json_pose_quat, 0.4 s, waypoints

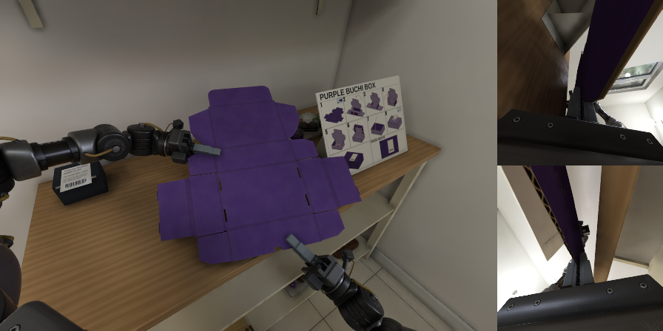R 471 65 20, 25 88 40, 39 29 -88, 3. L 571 322 153, 33 -93 -17, -40 -30 87, 2. Base. Head 23 37. Camera 131 35 503, 73 31 -61, 39 -92 0
{"right": {"position": [0.471, 0.065, 0.020], "rotation": [0.802, -0.549, -0.009, -0.238], "gripper": 0.003}, "left": {"position": [0.571, 0.322, 0.153], "rotation": [0.589, 0.762, -0.058, 0.262], "gripper": 0.002}, "base": [0.000, 0.000, 0.000], "head": [0.403, 0.651]}

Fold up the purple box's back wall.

{"right": {"position": [0.464, 0.062, 0.030], "rotation": [0.743, -0.642, 0.069, -0.176], "gripper": 0.000}, "left": {"position": [0.558, 0.308, 0.175], "rotation": [0.541, 0.772, -0.127, 0.308], "gripper": 0.000}}
